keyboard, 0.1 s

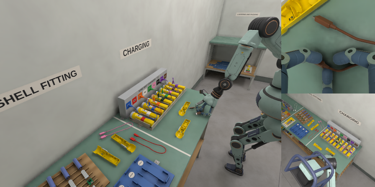R 386 674 799, -49 87 -1, 87 49 1, 21, tips 0 -20 134, 16 8 131, -17 8 132. Base. Camera 679, -2 53 85, 100 4 0

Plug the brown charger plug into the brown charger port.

-
